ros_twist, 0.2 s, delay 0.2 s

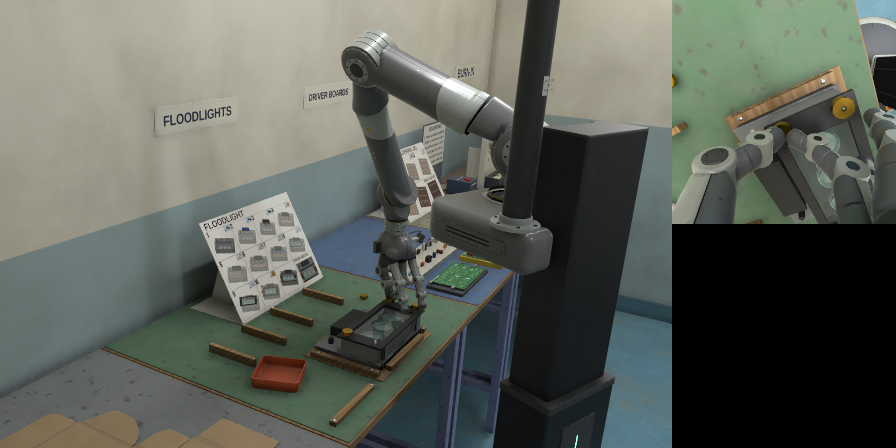R 447 -15 111, -1 -1 -100, -100 8 1, 1, tips 0 -11 176, 30 95 177, 0 13 177, -30 98 175. Base. Camera -790 1114 830, 76 -57 -31, -59 -81 4

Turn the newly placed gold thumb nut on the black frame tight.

twist: {linear: {x: 0.000, y: -0.004, z: 0.000}, angular: {x: -0.01, y: 0.01, z: -0.03}}
gripper: {position: 0.000}
thumb: {thumb_x: 0.000, thumb_y: 0.000, thumb_z: 0.000}
index: {index_x: 0.000, index_y: 0.000, index_z: 0.000}
middle: {middle_x: 0.000, middle_y: 0.000, middle_z: 0.000}
ring: {ring_x: 0.000, ring_y: 0.000, ring_z: 0.000}
cmd_vel: {linear: {x: 0.000, y: 0.000}, angular: {z: 0.00}}
